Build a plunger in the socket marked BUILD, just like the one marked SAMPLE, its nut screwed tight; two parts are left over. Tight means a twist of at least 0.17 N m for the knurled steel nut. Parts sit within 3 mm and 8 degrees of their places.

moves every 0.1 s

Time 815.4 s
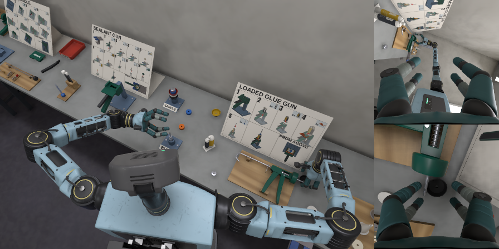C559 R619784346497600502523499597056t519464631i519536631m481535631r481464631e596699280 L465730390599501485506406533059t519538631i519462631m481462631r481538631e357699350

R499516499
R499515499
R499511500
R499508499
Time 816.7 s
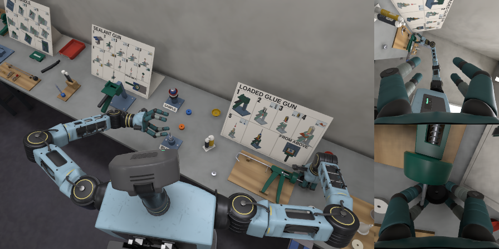C559 R619790346497600502523499597030t519477632i519523632m481524632r481478632e596700283 L465730390599501485506406533059t519538631i519462631m481462631r481538631e357699350

Rt500505497i500491496m500490496r500508497
Rt500508496i500486494m500485494r500512495
hold
Ri500488496m500488496
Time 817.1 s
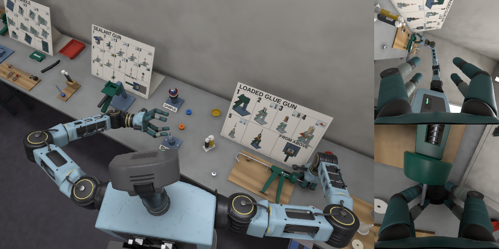C559 R619790346497600502523499597027t519478630i519521630m481522630r481479631e596700283 L465730390599501484506406533059t519538631i519462631m481462631r481538631e357699350

Ri500489496
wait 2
R500497499 L511500498
R502496499 L521500497
R506495496 L527500496
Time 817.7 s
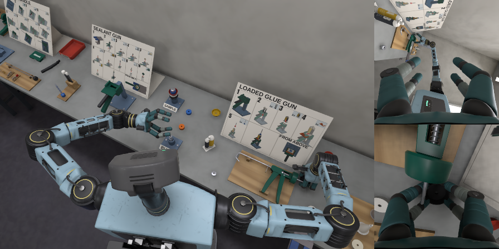C559 R620789346497600502523499597027t519478630i519521630m481522630r481479631e596700283 L469730389599501484506406533059t519538631i519462631m481462631r481538631e358699352

R510496494 L526500496
R514497491 L517499497
R517496489 L508500498
R518494489
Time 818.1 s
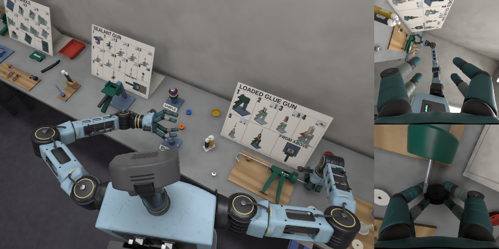C559 R625788343497600502523499597027t519478630i519521630m481522630r481479631e596700281 L475730388599501484506406534059t519538631i519462631m481462631r481538631e361700355

R517491490
R514486492
R510482494
R505481496
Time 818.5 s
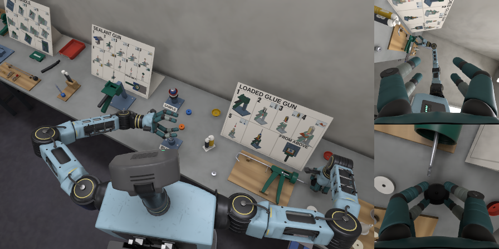C559 R629784341497600502523499597027t519478630i519521630m481522630r481479631e596699280 L475730388599501484506406533059t519538631i519462631m481462631r481538631e361700355

R501481498
R494477501500498502500
R487472503500495506500e499501494
R474466508501491511500 Le501496502
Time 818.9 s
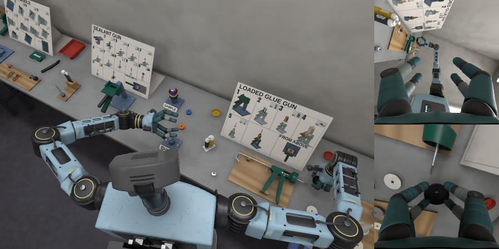C559 R627776341494600502520499598027t519478630i519521630m481522630r481479631e595698277 L475730388599501484506406533059t519538631i519462631m481462631r481538631e361701355

R461465511502488514500
R450466515503486517500
R443471516504485518500
R440475517505484519500
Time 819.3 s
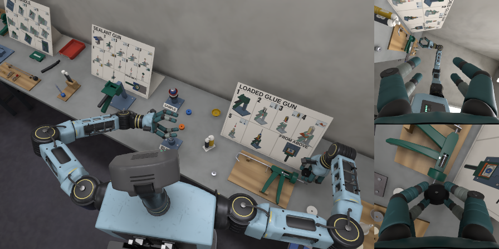C559 R611766347476597504504497600026t519479630i519521630m481521630r481479631e595698276 L475730389599501485506406533059t519538631i519462631m481462631r481538631e362699356

R439478518506485519500
R438481518507485519500
R437482518508485519500
R436483518509486519500
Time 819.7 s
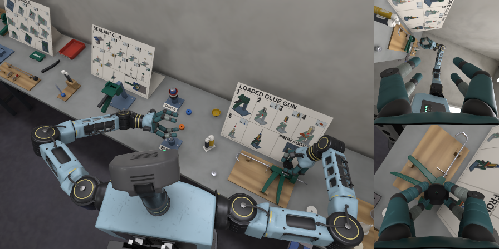C559 R591759354456589506489487599026t519479630i519521630m481521630r481479631e595698278 L475730389599501484506406533059t519538631i519462631m481462631r481538631e362699356

R436483518509486519500
R436483518510487519500
R437483518511487519500
R437483517511488518500
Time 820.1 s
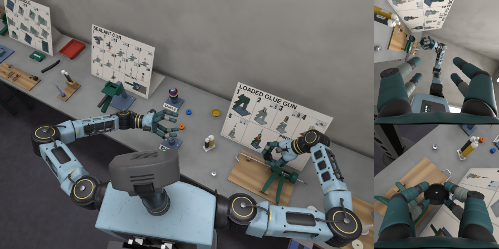C559 R571754362438578508478472593026t519479630i519521630m481521630r481479631e596698281 L475730389599501485506406533059t519538631i519462631m481462631r481538631e362699356

R437483517512488518500
R437483517513489518500
R437484517513489519500
R438484517514490519500
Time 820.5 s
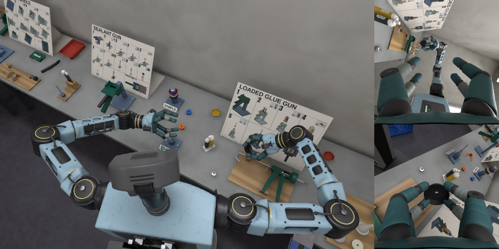C559 R550749369423563509473454585026t519479630i519521630m481521630r481479630e597699287 L474730388599501485506406533059t519538631i519462631m481462631r481538631e362699356

R438483518515491518500e500503526
R438483518515492518500e499502528
R437483518515492518500i501490497m501489496e498503531
R437484518516493518500i501490497m501489496e496504532
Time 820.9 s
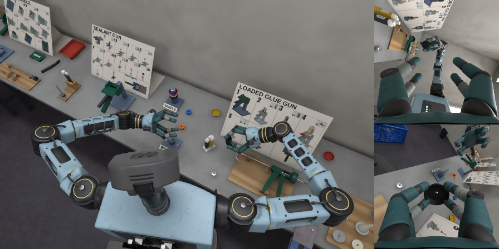C559 R530743376411545510475435572026t519479630i519521630m481521630r481479630e597701296 L474730388599501485506406533059t519538631i519462631m481462631r481538631e362699356

R437484518516494518500i501490498m501489497r501512496
R437484518517495517500
R436485518517496517500e488520537
R436486517517497517500i501490497m501489497r501511496e484530537
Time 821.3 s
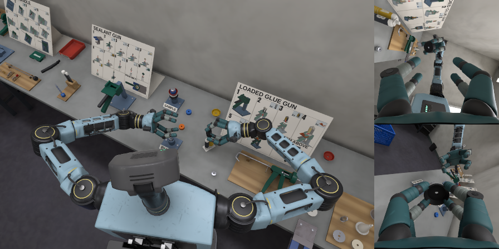C559 R509738383404526511484419556025t519480630i519521631m481521630r481479630e594704308 L474730389599501485506406533059t519538631i519462631m481462631r481538631e362699356

R437486516517498518500e480541534
R443488514517498518500e478544529
R451490511516499517500e476546523
R463493508513500514500e479540515
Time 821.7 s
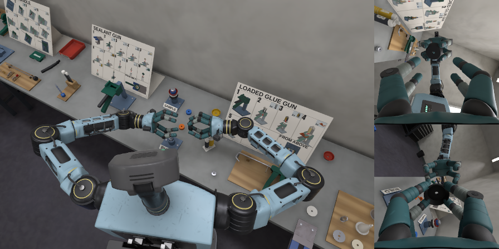C559 R491734389401506511498408539025t519480630i519520631m481521630r481479630e588717319 L474730389599501485506406533059t519538631i519462631m481462631r481538631e362699356

R474496505509501510500i501490496m501489496r501511496e483531509
R485498503505502506500i501490496m501489496r501511496
Rt499504499i501492497m501491497r501509497
R498499500501501502500t499503500i501495499m501494499r501507498
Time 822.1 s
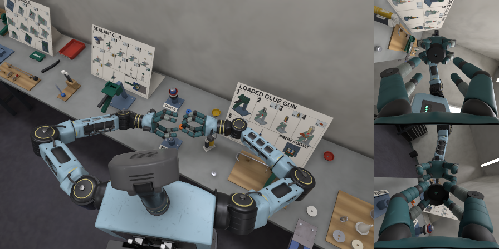C559 R486733391401499512505406533024t519480630i519520630m481521630r481479630e584724321 L474730389599501485506406533059t519538631i519462631m481462631r481538631e361699356

Ri501495499m501494498r501507498
Ri501495499m501494498r501508498
Ri501495499m501493498r501508498
Ri501494499m501493498r501508498
Ri501494499m501493498r501508498
R500500498i501494498m501493498r501508498
Ri501495498m501493498r501508498
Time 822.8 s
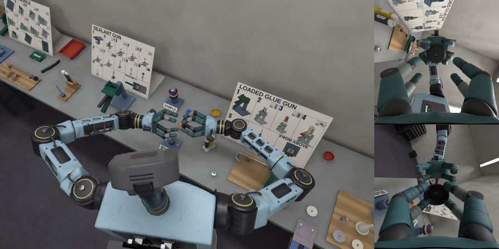C559 R485733391401498512506406533025t519480631i519520630m481521630r481479630e584725321 L474730389599501485506406533059t519538631i519462631m481462631r481538631e362699356

Ri501495498m501493498r501508498
Ri501495499m501493498r501508498
Ri501495499m501493499r501508498
Ri501495499m501493498r501508498
Ri501494499m501493498r501507498
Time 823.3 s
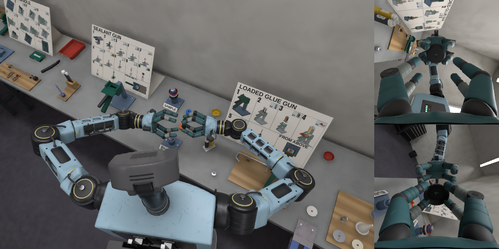C559 R486733391401498512506406533025t519479631i519521630m481521630r481479630e584725321 L474730389599501485506406533059t519538631i519462631m481462631r481538631e362699356

Ri501494499m501493498r501507498 L502500498
Ri501494499m501493498r501507498 L506500498
Ri501495498m501493498r501507498 L511500497
Rt499503498i501495498m501493498r501507498 L516501496
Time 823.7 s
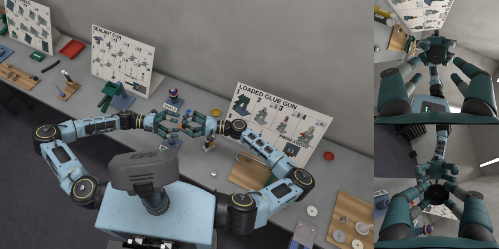C559 R485733391401498512506406533025t519479631i519521630m481521630r481479630e584725321 L477730388599501484506406533059t519538631i519462631m481462631r481538631e362700356

Ri501495498m501493498r501507498 L518500496
Ri501495499m501493498r501507498 L518500496
Ri501495499m501493498r501507498 L516500497
Ri501495499m501493498r501507498 L512499498
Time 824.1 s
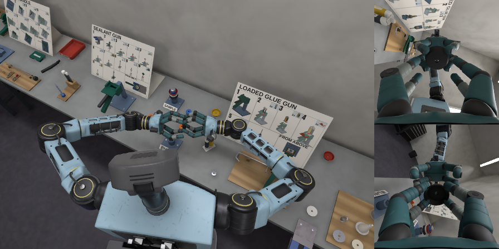C559 R486733391401498512506406533026t518479630i519520630m481521630r481479630e584725321 L482730387599501484506406533059t519538631i519462631m481462631r481538631e365701359

Ri501495499m501493498r501507498 L508500498
Ri501495499m501493498r501507498
Ri501495499m501493498r501507498
Ri501495499m501493498r501507498 L500499499
Ri501495499m501493498r501507498 Lt500488500i500512500m500512500r500488500
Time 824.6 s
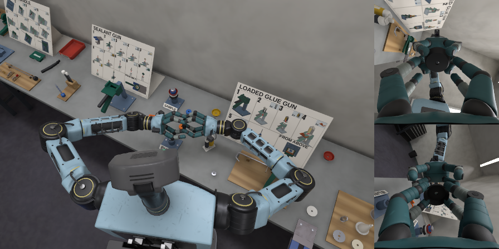C559 R486733391401498512506406533026t518479630i519520630m481521630r481479630e584725321 L484731387599501484506406533059t519538631i519462631m481462631r481538631e366701360

Ri501495499m501493498r501507498
Ri501495499m501493498r501507498 Lt500488500i500512500m500512500r500488500
Ri501495499m501493498r501507498 Lt500500499i500501500m500501500r500499500
Ri501495499m501493498r501507498 Lt500497499i500506498m500503499r500497499
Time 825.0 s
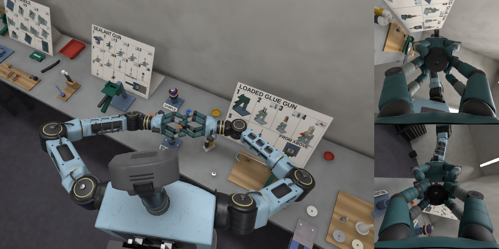C559 R486733391401498512506406533025t518479630i519520630m481521630r481479630e584725321 L484730387599501485506406533044t519530632i519469632m481473631r481527631e366701360

Ri501495499m501493498r501507498 Lt500494498i500511497m500506498r500494498
Ri501495499m501493498r501507498
Lt500490498i500513497m500508498r500492498
Lm500506499r500494499
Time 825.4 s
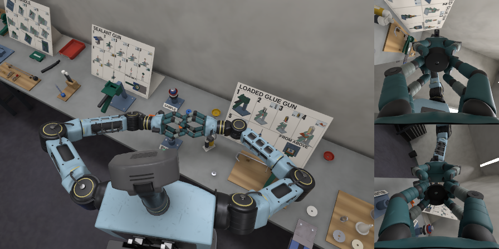C559 R486733391401498512506406533026t518479630i519520630m481521630r481479630e584725321 L484730387599501484506406533043t519530631i519471631m481479629r481521629e366701360

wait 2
Rt500502500i501498499m501496499r501504499
Rt500499500i500499500m500499500r500499500
Rt500498500i500502500m500502500r500498500
Rt500496500i500504500m500504500r500496500
Rt500492500i500510500m500509500r500493500
